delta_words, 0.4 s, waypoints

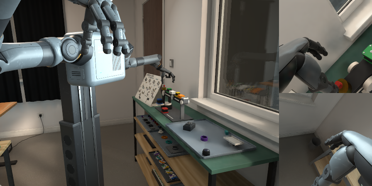R -81 -6 423, 0 100 0, 76 0 -65, 96, tips 17 -13 122, 29 106 123, 6 107 125, -18 107 121. L 244 275 1719, 10 99 3, -99 10 -3, 77, tips 17 0 124, 28 -93 125, 6 -94 125, -13 -40 66. Base. Camera 515, 0 21 98, 100 2 0

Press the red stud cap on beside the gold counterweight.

R right 0t500500500i500500500 L right 9 away 1 ccw 1 close 18t500492500i500506501m500505500r500500499
